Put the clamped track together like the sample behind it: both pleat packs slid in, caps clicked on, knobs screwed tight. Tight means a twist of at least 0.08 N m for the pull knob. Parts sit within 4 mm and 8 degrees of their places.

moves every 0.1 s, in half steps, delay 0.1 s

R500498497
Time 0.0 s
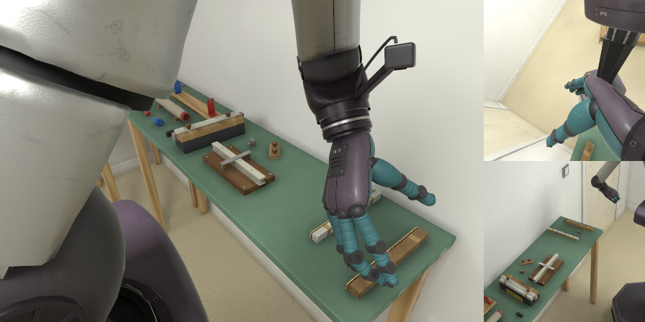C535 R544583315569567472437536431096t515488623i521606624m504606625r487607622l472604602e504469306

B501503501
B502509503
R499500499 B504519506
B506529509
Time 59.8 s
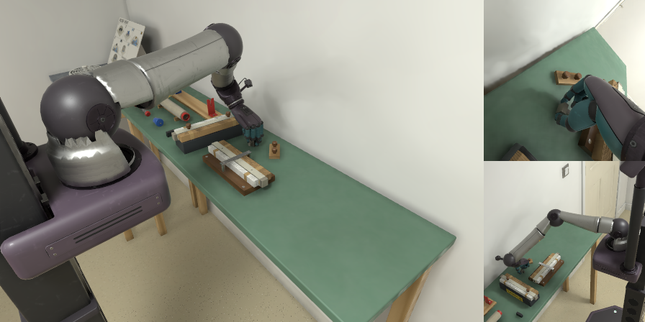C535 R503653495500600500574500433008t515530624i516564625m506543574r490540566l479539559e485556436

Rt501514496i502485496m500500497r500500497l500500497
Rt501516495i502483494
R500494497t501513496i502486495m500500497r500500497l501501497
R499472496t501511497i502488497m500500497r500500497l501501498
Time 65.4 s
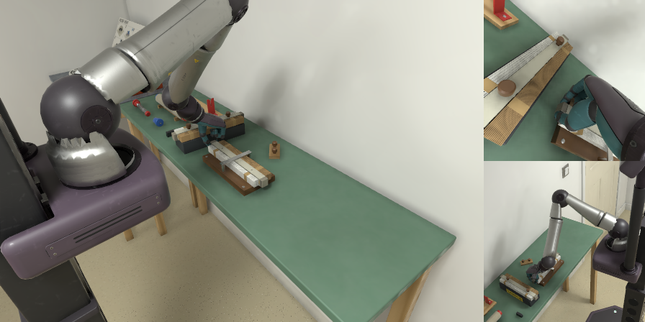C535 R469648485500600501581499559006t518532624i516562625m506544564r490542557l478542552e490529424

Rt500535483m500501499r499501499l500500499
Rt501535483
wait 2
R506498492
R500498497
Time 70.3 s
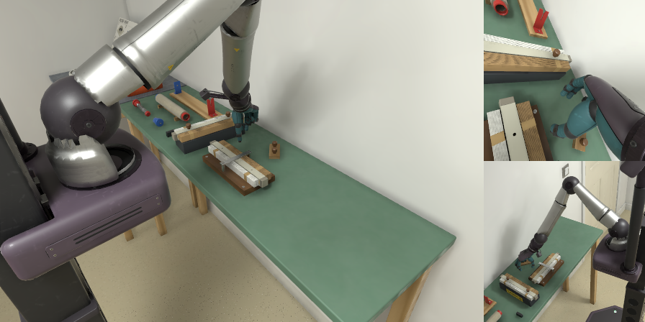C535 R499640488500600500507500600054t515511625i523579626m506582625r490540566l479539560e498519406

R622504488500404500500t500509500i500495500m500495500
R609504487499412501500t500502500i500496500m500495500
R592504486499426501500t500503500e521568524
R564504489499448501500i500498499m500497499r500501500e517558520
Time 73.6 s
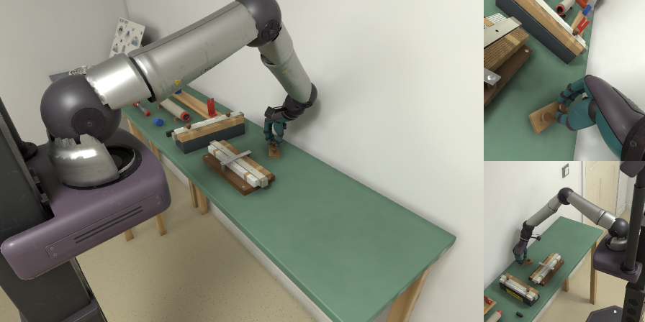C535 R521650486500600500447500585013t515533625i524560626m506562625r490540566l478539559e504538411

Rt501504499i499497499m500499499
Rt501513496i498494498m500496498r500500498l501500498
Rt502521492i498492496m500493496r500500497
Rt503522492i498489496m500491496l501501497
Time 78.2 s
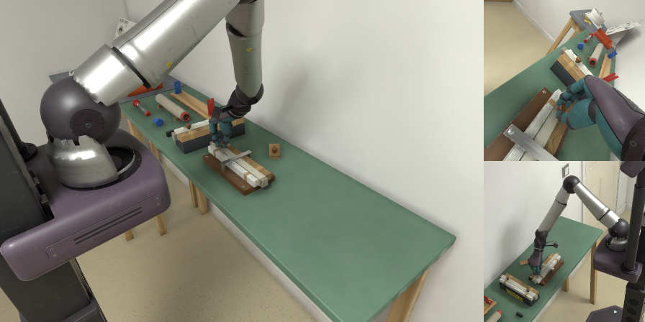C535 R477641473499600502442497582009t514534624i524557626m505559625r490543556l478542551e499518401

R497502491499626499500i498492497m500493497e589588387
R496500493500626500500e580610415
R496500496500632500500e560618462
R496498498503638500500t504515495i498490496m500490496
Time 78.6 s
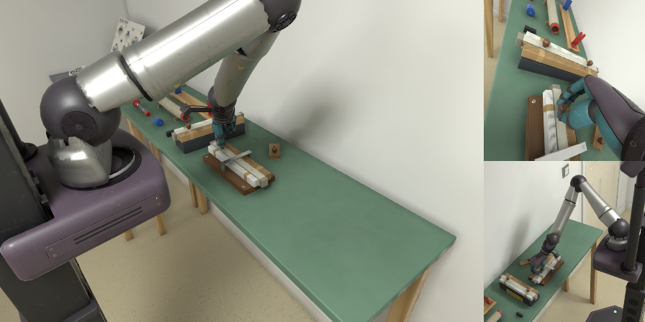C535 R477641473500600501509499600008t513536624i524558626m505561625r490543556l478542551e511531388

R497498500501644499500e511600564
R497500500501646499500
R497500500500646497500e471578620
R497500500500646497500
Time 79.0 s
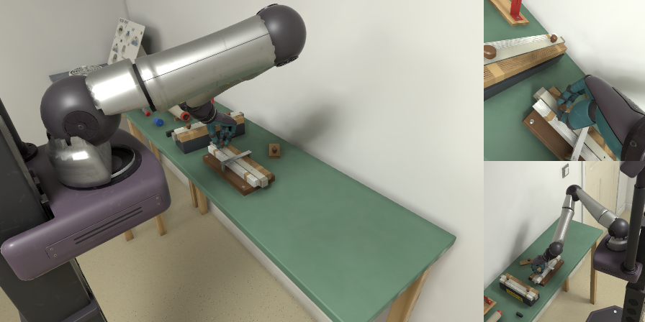C535 R477641473500600502577499564009t515535624i524558626m505560625r490543556l478542551e512545399

R497500500500646497500e452574615
R499500499497646497500e447552604
R499500499496644498500e433512603
R499500499496644498500e427478595
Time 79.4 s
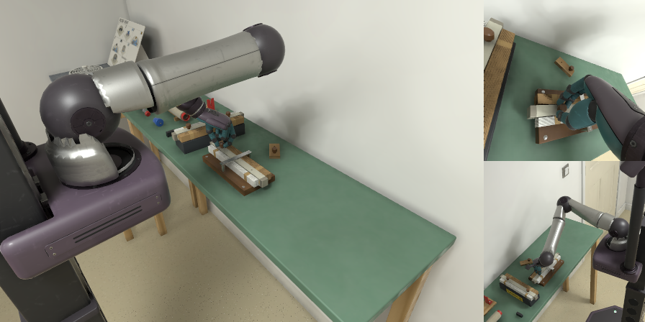C535 R477641474502600500599498489009t515535624i524558626m506560625r490543556l478542551e504554416

R501500499499646499500e430464581
R501500499499646499500e444474560
R501498499500646500500t500517494m500493497e471510533
R501498499500646500500
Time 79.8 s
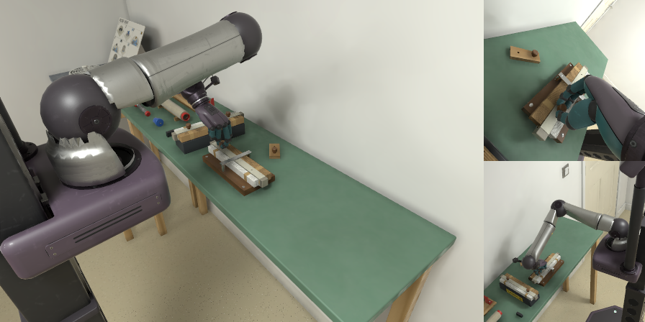C535 R477641474502600498561498421009t516535624i524558626m506559625r490543556l478542551e495549427

R501500499500646500500e514556492
R503500497500646500500
R503500497500646500500
R503500494501646501500
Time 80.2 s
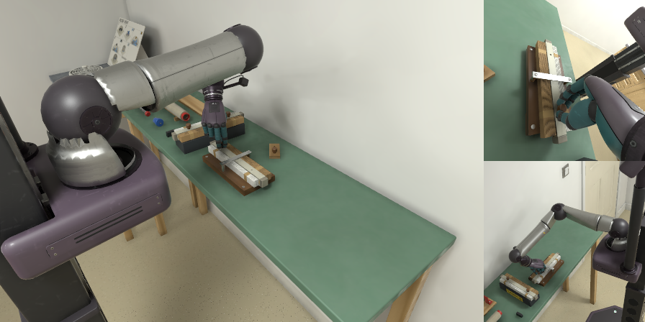C535 R478641474500600498486498401009t515535624i524558625m506559625r490543556l478542551e498557424

R503500494501646501500
R503500494501646501500
R503500494501646501500
R500500494501646501500
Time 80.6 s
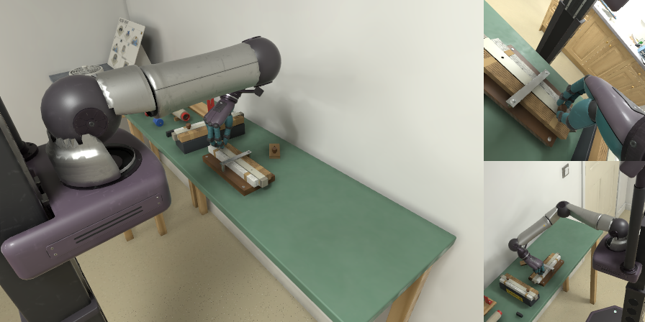C535 R478641473499600498419498441009t514534624i523557625m506560625r490543556l478542551e507560411

R500500494501628501500
R502498496501586501500
hold
hold
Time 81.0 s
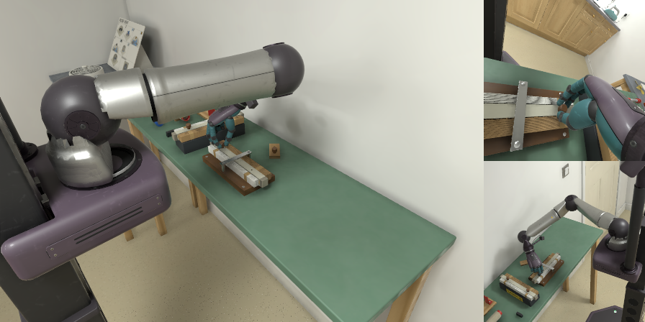C535 R478641473497600499400497492009t512535624i523557625m506560625r490543556l478542551e514559397

Rt505517494i499492497m500491496
hold
Rt504514496i499494498m500493497
R499500499t501505499i499498499m500497499
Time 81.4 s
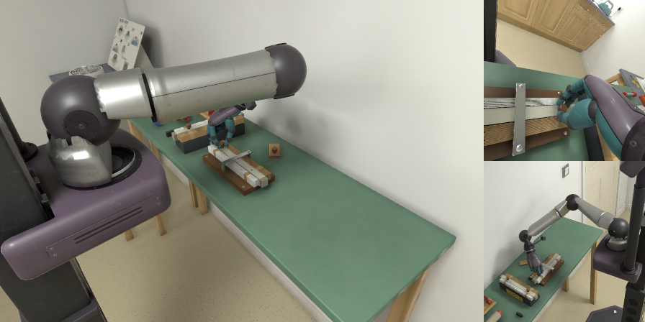C535 R478641473497600500400497494008t513535624i524557625m506560625r490543556l478542551e514559396

R497498497500500497500t499499500i499501500m500501500
R496498498502486496500t499497500i499503500m500503500
R494498500502468496500t500495500i500505500m500505500
R494498500502432496500t501493500i500509500m500507500r500500503l500499501
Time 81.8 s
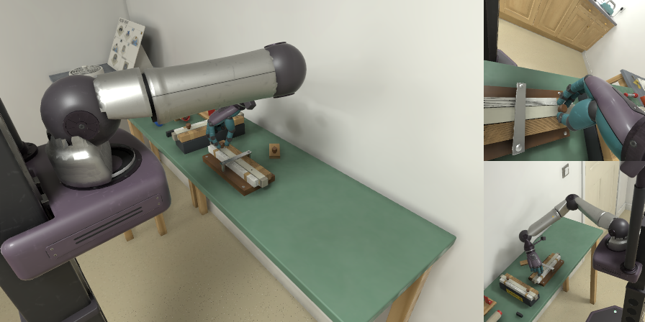C535 R477641473499600500401499488015t512531624i523560625m506563625r490543556l478542551e514558398

R497498500501400499500t502495500m500504500r500497506l500498505
R499500499500374500500i500504500m501501500r500499504l500499504
R499498499500364500500t502500500r500498506l500500504
R499498499499358499500r500499505l501499504
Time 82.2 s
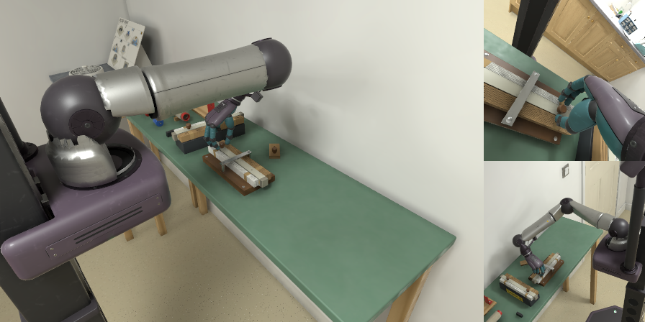C535 R477641473500600501425500434025t514526624i524567625m506567625r490541562l478540555e507559412

R499496499499358499500r500498503l501499504
R499496499499356499500r500500502
R500498497499356499500e448452558
R500498497499356499500l500500501
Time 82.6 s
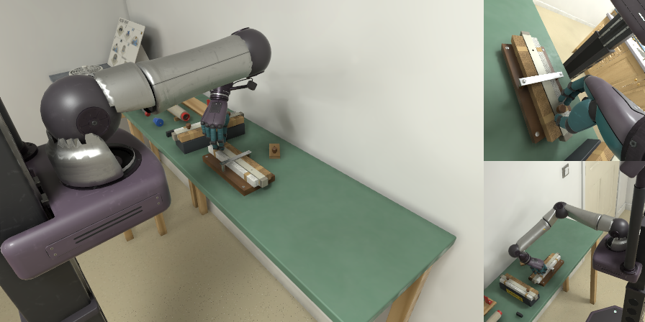C535 R477641473499600501493501400025t515527624i524567625m507567625r490540566l479539559e498555423

R500496497499356499500
R500496497499356499500
R500496497499358499500
R500498497499358499500
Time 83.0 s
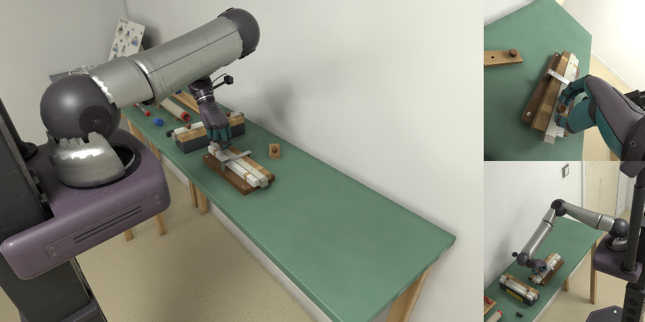C535 R477641473500600500566501425025t515527624i524567625m507567625r490540566l479539560e494545426

R497498497499358499500
R497498497500358500500e518444458
R497498497500358500500
R499498496500358500500
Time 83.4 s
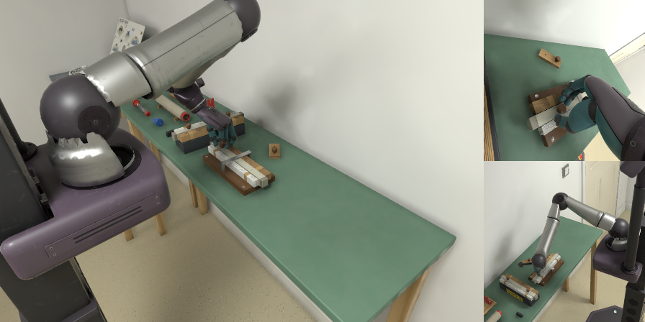C535 R477641473500600500600500493025t515527624i524567625m507567625r490540566l479539560e496536420

R499498496501356499500e534446420
R497498494501358499500
R497498494501358501500e537454400
R497498494501358501500
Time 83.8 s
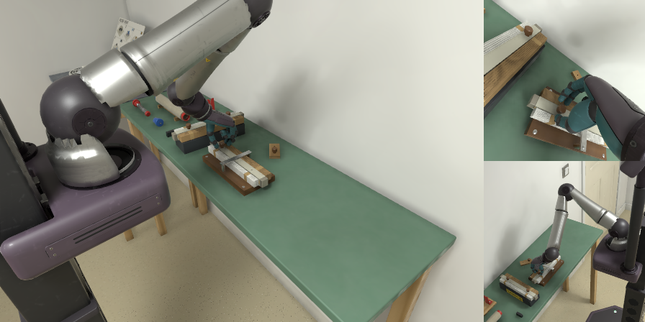C535 R477641474501600499575500566025t515527624i524567625m507567625r490540566l479539560e501527408

R499498496501358501500
R500498494501356501500
R500496494501356501500
R503496494501358501500
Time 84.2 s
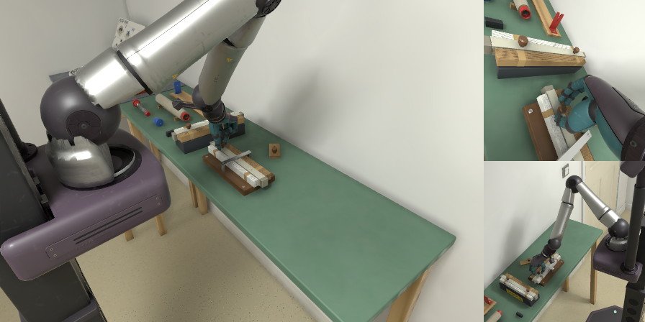C535 R477641474501600500506500600025t515527624i524567625m507567625r490540566l479539560e503520397

R503496494501358501500
R506498494501358501500e495512530
R504498496499358501500e495528547
R503498497499358501500
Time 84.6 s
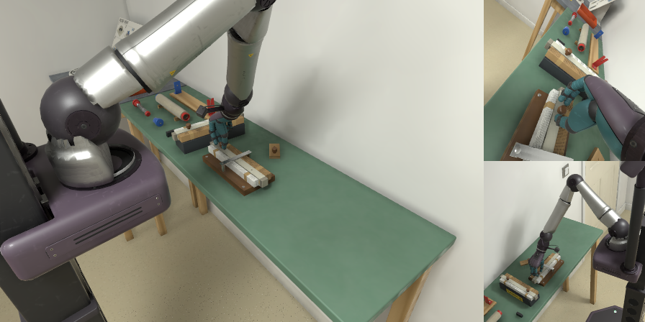C535 R477641473501600501433500575025t515527624i524567625m507567625r490540566l479539560e502521399

R503498497499358501500e490552571
R504498496499358501500
R504498499499358501500
R503498500497360500500
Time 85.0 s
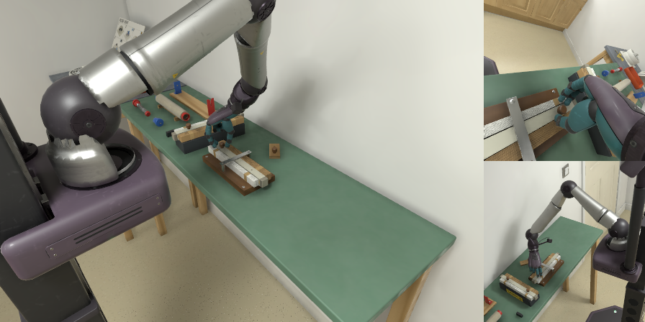C535 R477641473500600501400500505025t515527624i524567625m507567625r490540566l479539560e500529411

R501498501497364500500
R501498501497398500500
hold
hold
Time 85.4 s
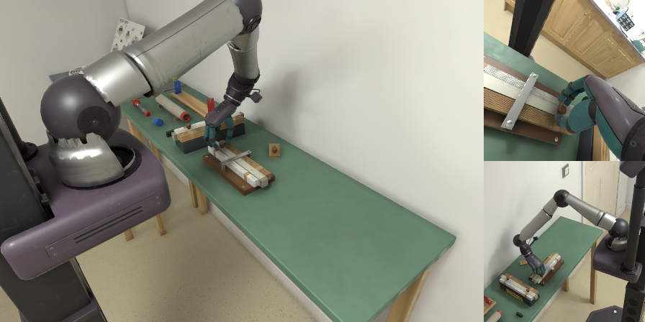C535 R477641473500600500415500447025t515527624i524567625m507567625r490540566l479539560e495535422

R500498500500492500500
R499498499
hold
hold
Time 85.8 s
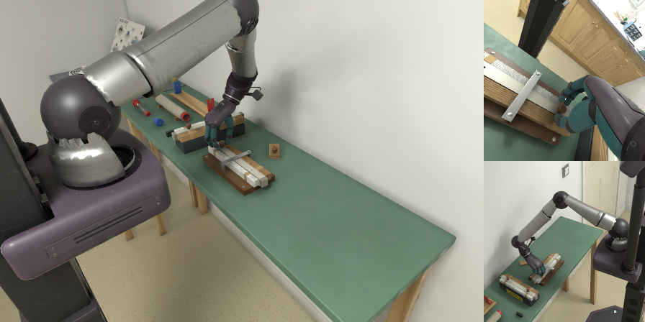C535 R477641473500600500417500444025t515527624i524567625m507567625r490540566l479539560e494535423

Rt500505500i500495500m500495500
hold
Rt500505500i500495500m500495500
Rt500502500i500495500m500495500
Rt500499500i500495500m500495500
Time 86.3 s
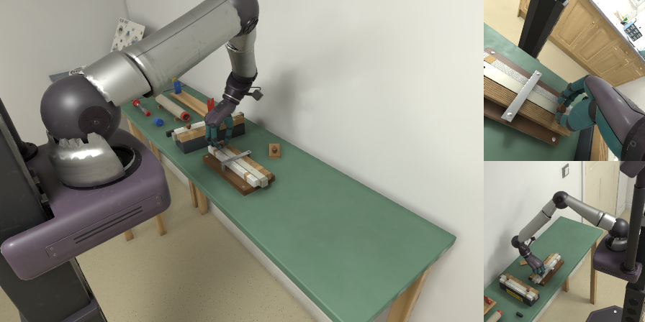C535 R477641473500600500417500444015t515531625i524561625m507562625r490540566l479539560e494535423

Ri500495500m500495500
Ri500494500m500500499
Rt500502500i500497500m500499500
Rt500508498i499497498m499496498r500500499l500500499
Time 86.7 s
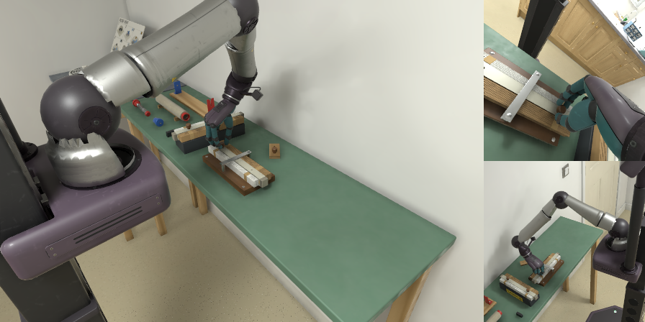C535 R477641473500600500417500444013t515529625i524556626m507559625r490540566l479539560e494535422

Rt501514496i498496497m499493497r500500497l501500497
R500500497500520500500i498495497
R499498499500562500500i499494498m500493498r500500497l501501497
R499498499500604500500m500493498r500500497l501500498
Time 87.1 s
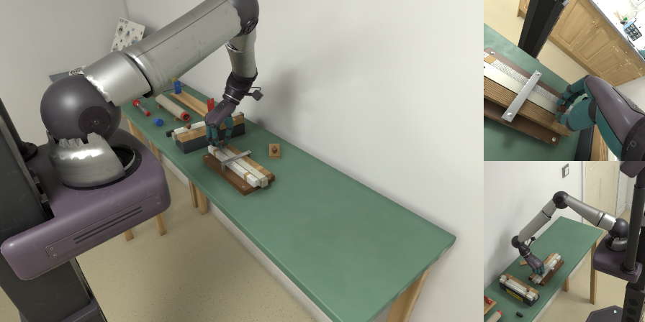C535 R477641473500600500415500448010t515532624i523557625m506558625r490540563l479539557e495535421

R500498497500632500500l500500498
R500498497500642500500r500500497l500500498e534446414
R500498497501646501500t501514496i498493498m500493497l500500498
R500498497501646501500t501516495m499492496r500500497l500501498
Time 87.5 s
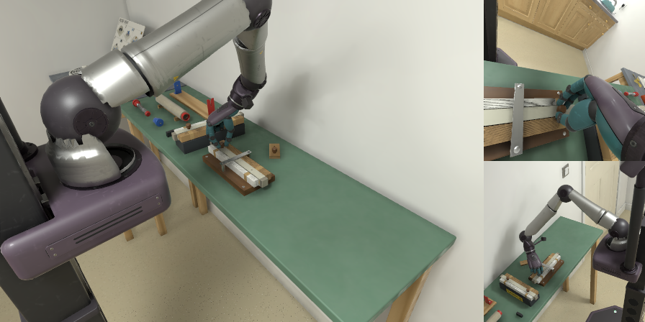C535 R477641473500600500401500514010t515532624i524556625m506557626r490540560l479540554e501527408

R502498496501646501500t501518494i498492497m499492496l500501498
R502498496500646500500r499501498
R502498496501646499500l500501499
R502498496501646499500l500501499
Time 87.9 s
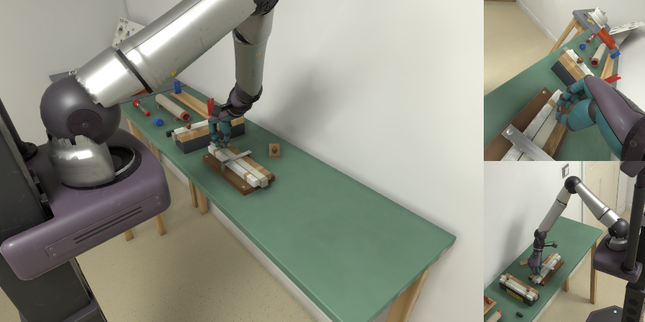C535 R477641473499600500441500581009t514532624i524555625m506557625r490541557l479541552e503520398

R502498496500646497500r500501499e514514483
R502498496499646499500
R500498494499646499500
R500498494499644499500r500502499
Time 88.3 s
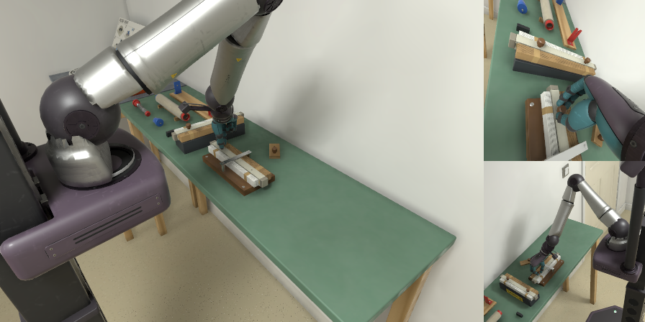C535 R477641474499600500518500598009t514532624i524556625m506557625r490541557l478542551e505523397

R500498494500644497500e478544587
R500498494500644497500
R500498494499646499500
R500498494499646499500e463558591
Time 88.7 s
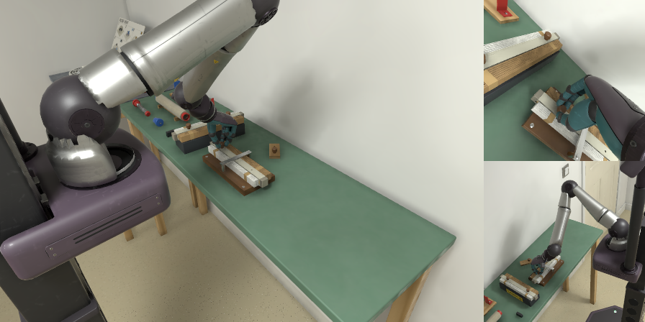C535 R477641474499600501583500556009t514532624i524556625m506557625r490543556l478542551e501530411

R497498494499646499500
R497498494499644499500
R497498494497644500500
R497498494497644500500e485568542
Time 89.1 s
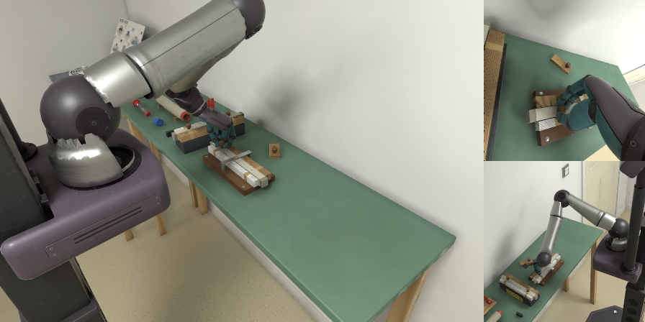C535 R477641474500600501598500479009t514532624i524556625m506557625r490543556l478542551e496539423

R497498494497646500500
R497498494499646501500
R496498496499644501500
R496498496499644501500
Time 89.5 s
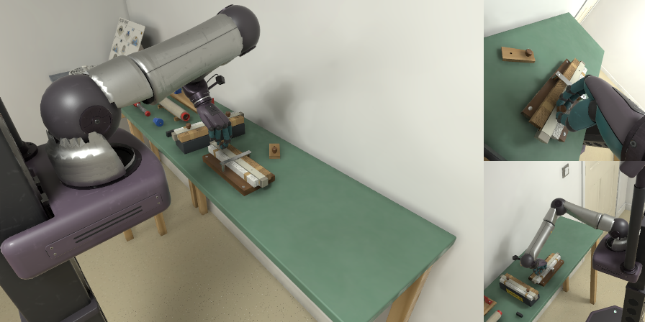C535 R477641473500600500552500415009t514532624i524556625m506557625r490543556l478542551e495549426

R497498497500644500500
R497498497500644500500
R497498497501646501500
R497498497501646501500
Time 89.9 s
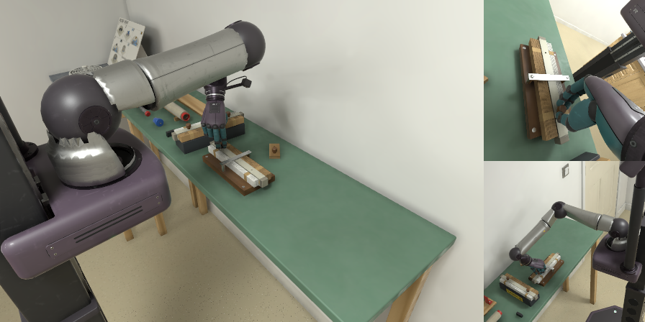C535 R477641473501600500476500403009t515532624i524556625m506557625r490543556l478542551e500555422

R499498499501646501500t502511497i499494498m500494497
R499498499500646500500t502512497e563512398
R500498497501646501500
R500498497500626503500
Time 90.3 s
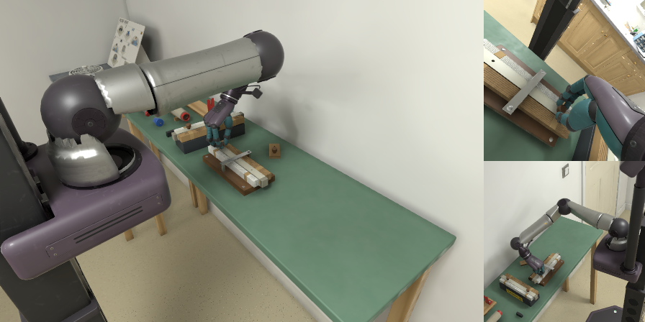C535 R477641473501600500413501450009t515532624i524556625m506557625r490543556l478542551e510557407

R500498497500584503500t502515495i498493497m500493497
Rt503516495i498492497m500492497
R500498497t503517494m500491496
Rt502512497i498495498m500493497
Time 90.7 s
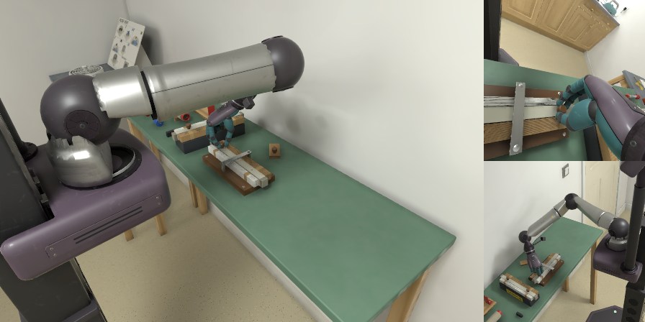C535 R477641473500600500400500494009t514532624i524555625m506558625r490543556l478542551e514556398

hold
Rt502509498m499495498
Rt501504499i500498499m500498499
Rt500499500i501500500m500501500
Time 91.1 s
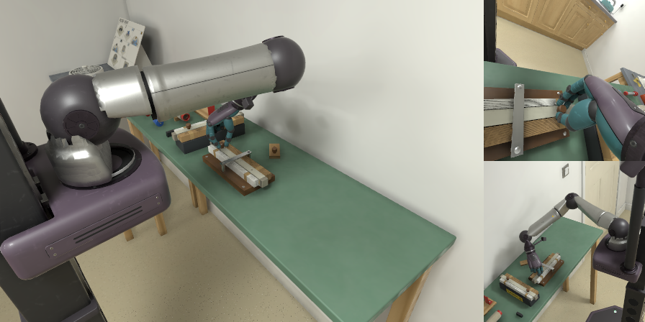C535 R477641473500600500400500495010t514532624i524556625m506558625r490543556l478542551e514556397

Rt500497500i501503500m500503500
Rt500495500i500505500m500505500
Rt500493500i500511500m500509500r500499502l500499503
Rt501498500i499508500m500507500r500498506
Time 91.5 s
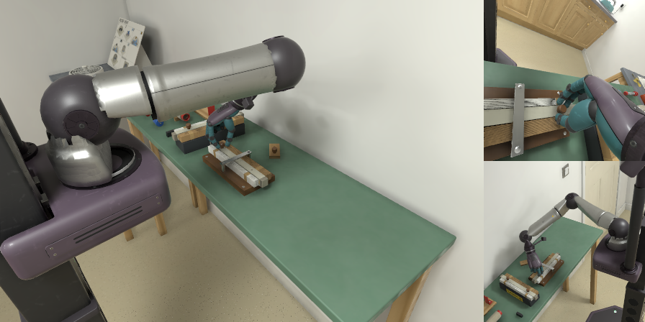C535 R477641473500600500400500495021t514526624i525562625m506564626r490543556l478541552e514556397

Rm500503500r500498504l501498506
R499498499500498500500r500497504
R499498499500486500500r500498504l500500503
R499498499500468500500l500500502
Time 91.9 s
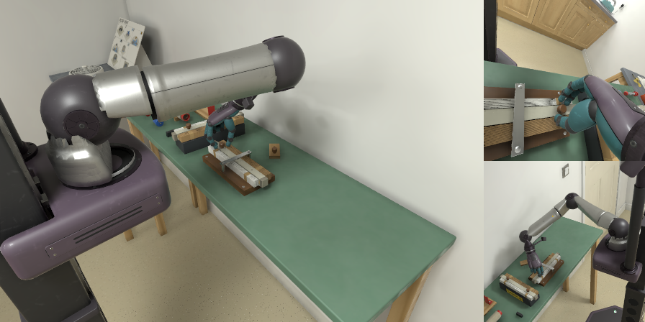C535 R477641473500600500400500493025t515527624i524567625m506567626r490539562l479539557e514556398

R500500497500432500500l500500502
R500500497501400499500r500501501
R499500499500374500500r500501501
R499498499500364500500r500501501
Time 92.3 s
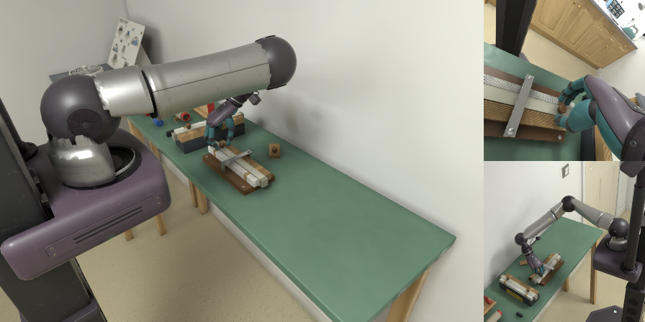C535 R477641473500600501414500450025t515527624i524567625m506567626r490540565l478539559e509557409

R499498499499358501500
R499496499499358499500r500500501
R499496499499356499500
R499496499499356499500
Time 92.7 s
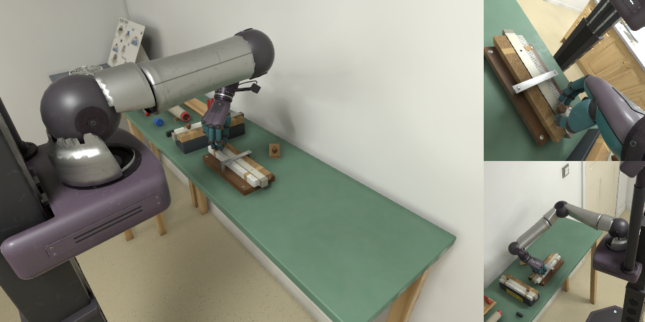C535 R477641473499600501473501404025t515527624i524567625m506567626r490540566l478539559e500555422

R500496497499356499500
R500498497499356499500
R500498497499356499500
R500498497499356499500e494450494
